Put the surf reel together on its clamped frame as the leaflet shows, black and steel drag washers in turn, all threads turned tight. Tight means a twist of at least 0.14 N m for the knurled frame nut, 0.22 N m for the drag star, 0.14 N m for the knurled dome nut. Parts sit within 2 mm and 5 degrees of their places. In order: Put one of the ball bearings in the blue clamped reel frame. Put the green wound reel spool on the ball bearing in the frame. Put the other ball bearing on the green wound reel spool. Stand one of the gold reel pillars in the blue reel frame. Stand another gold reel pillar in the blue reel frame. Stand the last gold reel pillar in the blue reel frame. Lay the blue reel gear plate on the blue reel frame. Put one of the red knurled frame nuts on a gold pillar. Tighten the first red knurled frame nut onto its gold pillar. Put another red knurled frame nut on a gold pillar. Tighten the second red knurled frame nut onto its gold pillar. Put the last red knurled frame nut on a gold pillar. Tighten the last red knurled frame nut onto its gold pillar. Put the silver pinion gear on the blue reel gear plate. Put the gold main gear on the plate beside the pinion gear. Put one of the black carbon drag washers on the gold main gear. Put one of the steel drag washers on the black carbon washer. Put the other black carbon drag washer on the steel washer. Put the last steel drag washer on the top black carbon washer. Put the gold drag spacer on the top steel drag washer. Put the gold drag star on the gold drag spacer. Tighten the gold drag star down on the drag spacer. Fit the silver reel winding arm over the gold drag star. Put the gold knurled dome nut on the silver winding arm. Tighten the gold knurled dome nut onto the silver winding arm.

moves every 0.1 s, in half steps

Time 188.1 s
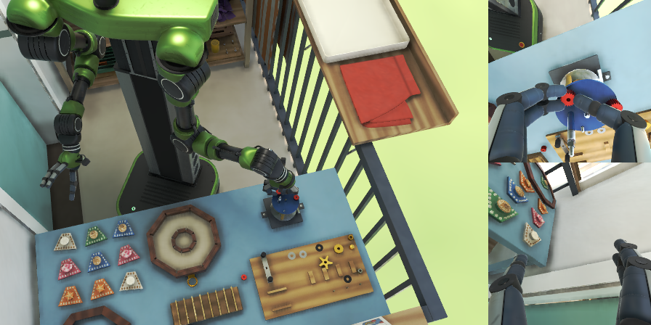C564 R355883408479514403471405492126t500425646i512574647m488574647e370853546 L549896413500600500598500480009t500513628i512487631m488487631e465874459

L499500501500518497500
L499500501501518499500
L499500501501518499500
L499500501501518499500
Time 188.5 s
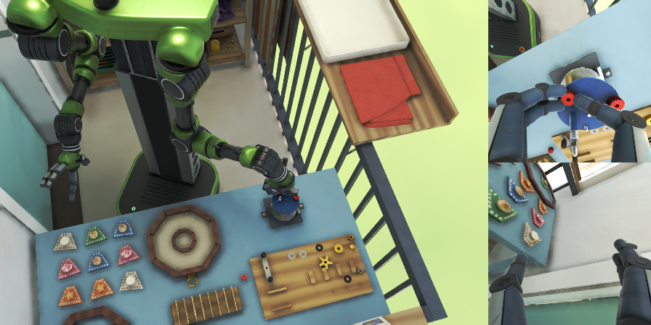C564 R355883408479514403471405492126t500425646i512574647m488574647e370853546 L549896413500600500596500472009t500514628i512487631m488487631e465874459

hold
hold
hold
L499500501499504499500
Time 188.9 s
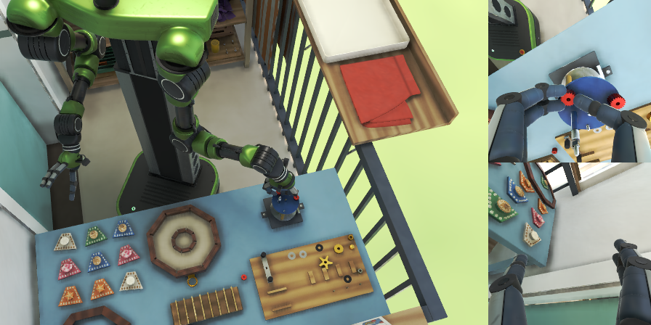C564 R355883408479514403471405492126t500425646i512574647m488574647e370853546 L549896413500600500595500468009t500514629i512487631m488487631e465874459

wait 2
Lt500484490i500516489m500514491
Lt500487493i500513492m500511494
Lt500496498i500505498m500504498
Lt500501500i500499500m500499500
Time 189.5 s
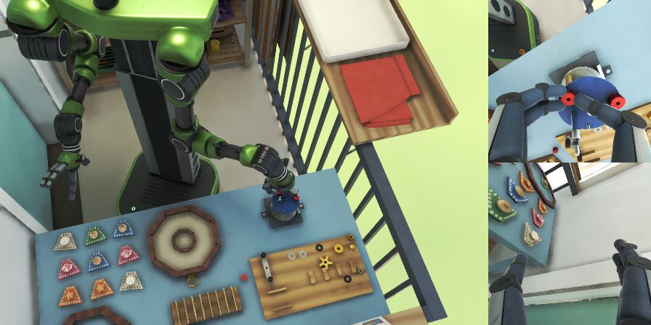C564 R355883408479514403471405492126t500425646i512574647m488574647e370853546 L549896413500600500595500467010t500515629i512487631m488488631e464874459

Lt500502499i500498500m500498500
L500502503t500503499i500496500m500496500
Lt500503499i500495500m500495500
Lt500503500
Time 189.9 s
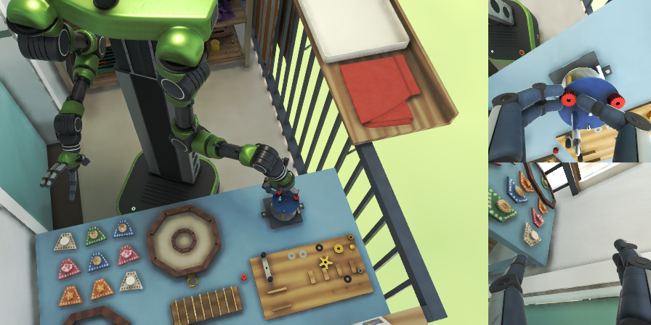C564 R355883408479514403471405492126t500425646i512574647m488574647e370852546 L549896413501600500594499467018t500518629i512483631m488483631e464874460

Lt500502500i500497500m500497500
hold
Li500500499
Lt500500501m500500499
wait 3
L499476499t500502500i500498500m500498500
L499446499
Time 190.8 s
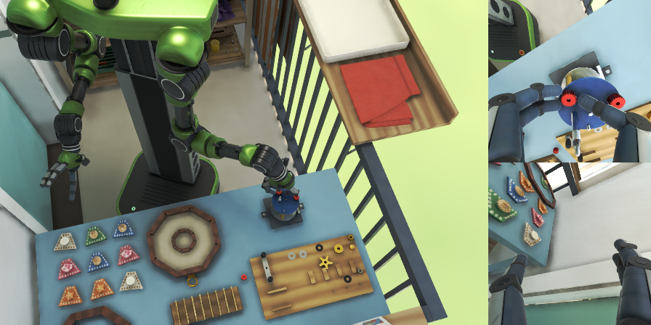C564 R355883408479514403471405492126t500425646i512574647m488574647e370853546 L549895413501600500594499467021t500520630i512482631m488482630e464874460

L499410499
L497390492
L484400464
L469426430
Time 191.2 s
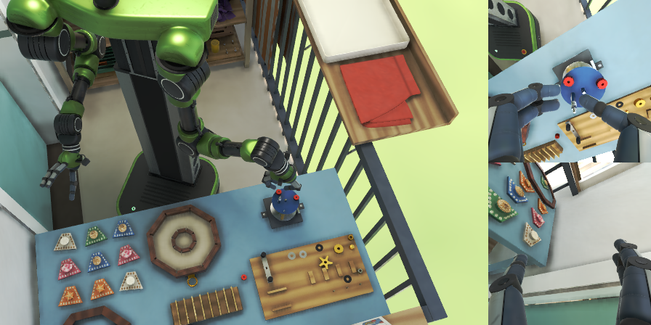C564 R355883408479514403471405492126t500425646i512574647m488574647e370852546 L549880411501600499594499467024t500521630i512480631m488480631e472874455

L455470401
L449508387501500501500
L446536382501502501500
L447552380
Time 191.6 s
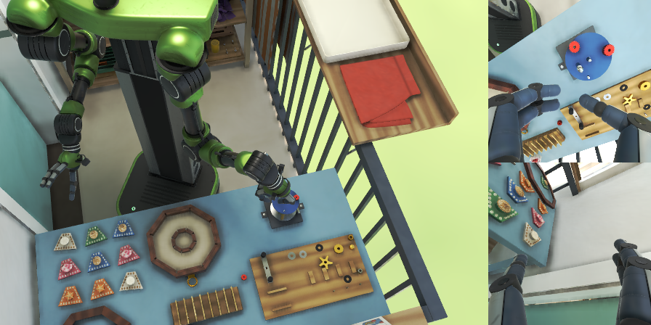C564 R355883408479514403471405492126t500425646i512574647m488574647e370853546 L541878395501600501594499467024t500521630i512480631m488480631e476874450

L447560380
L447564383
L447566383
L447566383
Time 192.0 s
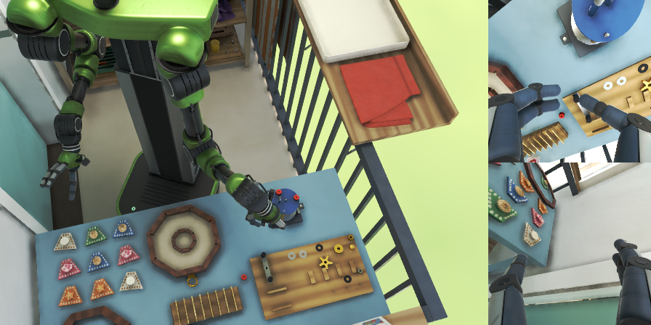C564 R355883408479514403471405492126t500425646i512574647m488574647e370853546 L533887376501600501594500466024t500521630i512480631m488480631e476873446

L447566383499502501500
L447566383
L449566385
L449568387
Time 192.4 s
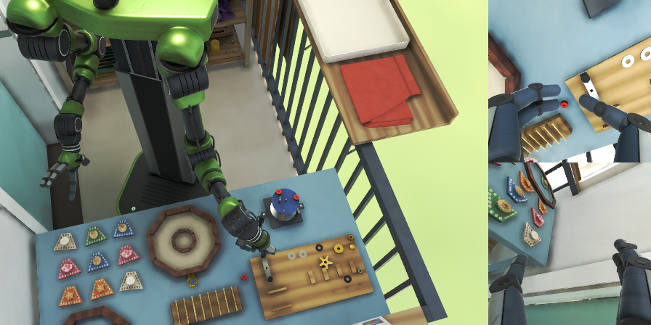C564 R355883408479514403471405492126t500425646i512574647m488574647e370853546 L524899355500600501594500466024t500521630i512480631m488480631e478871435

L452570393
L457570403
L468564432
L481556461497502500500
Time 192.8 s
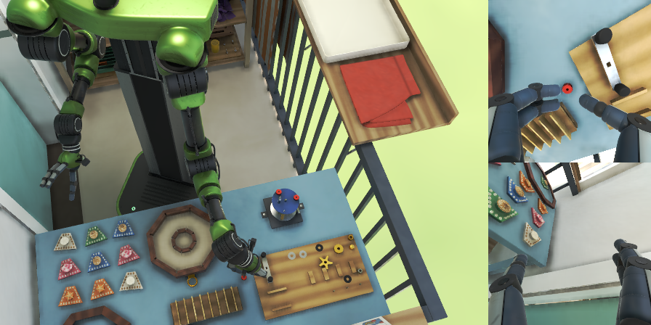C564 R355883408479515403471405492126t500425646i512574647m488574647e370853546 L518908342500600501594500465024t500521630i512480631m488480631e478869428

L492540485
L498526496
hold
hold
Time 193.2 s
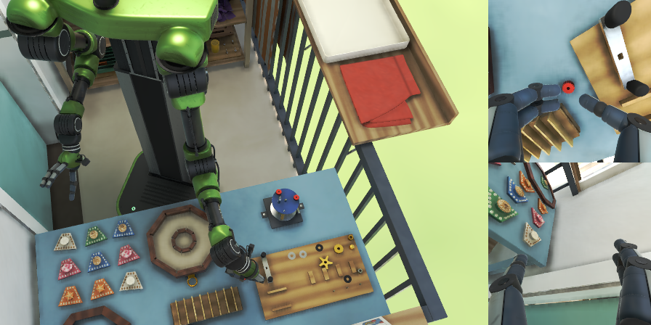C564 R355883408479514403471405492126t500425646i512574647m488574647e370853546 L517913340500600500594500465024t500521630i512480631m488480631e478869428

L499504501
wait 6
L501500501
hold
hold
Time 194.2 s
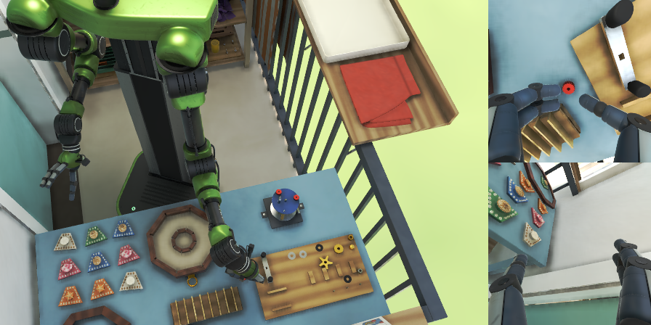C564 R355883408479514403471405492126t500425646i512574647m488574647e370853546 L517913340500600500594500465024t500521630i512480631m488480631e478869428

L501518501
L501536501
L503546503
L501544501
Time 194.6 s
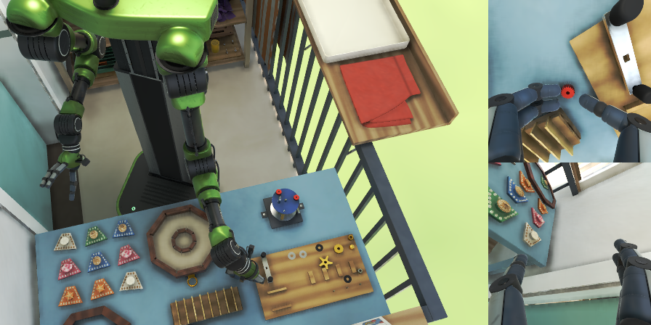C564 R355883408479514403471405492126t500425646i512574647m488574647e370853546 L518917340500600500594500465024t500521630i512480631m488480631e478870429

L501530501
hold
hold
hold
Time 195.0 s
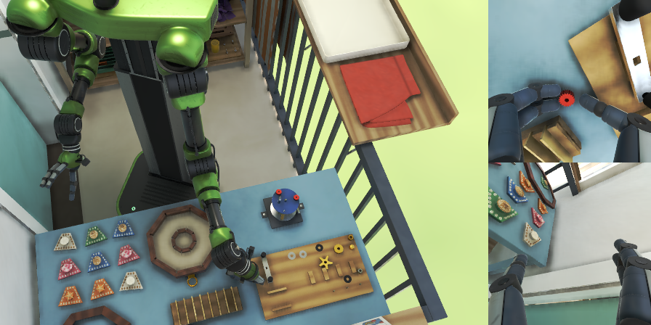C564 R355883408479514403471405492126t500425646i512574647m488574647e370853546 L518921340500600500594500465024t500521630i512480631m488480631e478870429

hold
Lt500496500i500504500m500504500
Lt500495500i500505500m500505500
Lt500495500i500505500m500505500
Lt500495500i500505500m500505500
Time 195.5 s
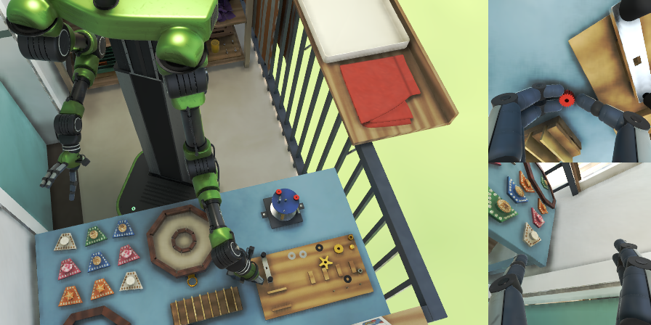C564 R355883408479514403471405492126t500425646i512574647m488574647e370853546 L518921340500600500594500465015t500517630i512484631m488484631e478870429

Lt500495500i500505500m500505500
Lt500495500i500505500m500505500
Lt500499500i500501500m500501500
Lt500498498i500501499m500501499
Lt500496497i500503498m500503498
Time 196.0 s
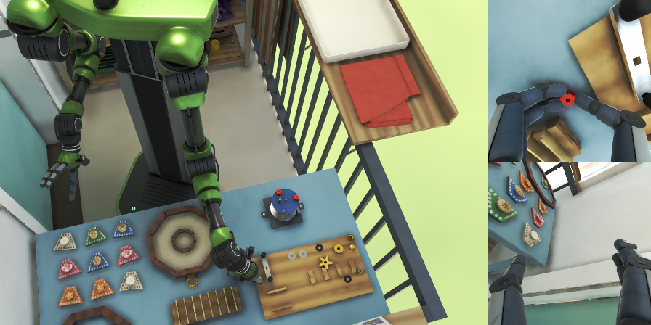C564 R355883408479514403471405492126t500425646i512574647m488574647e370853546 L518921340500600500594500465010t500514630i512487631m488487631e478870429

Lm500503498
Lt500496498i500504498m500504498
hold
hold
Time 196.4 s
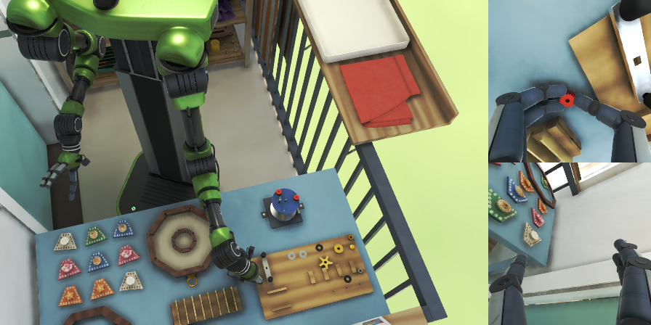C564 R355883408479514403471405492126t500425646i512574647m488574647e370853546 L518921340500600500594500465009t500513629i512487631m488487630e478870429

L500482500
L500462503500498500500
L509436514500490500500
L520422532501480501500
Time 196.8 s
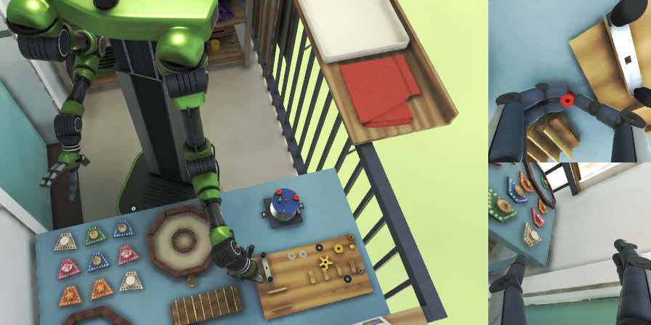C564 R355883408479514403471405492126t500425646i512574647m488574647e370853546 L518916340500600500594500466009t500513629i512487631m488487630e478870429

L536420558501468501500
L550428582500458503500
L562438598500452503500
L568446606502450504500
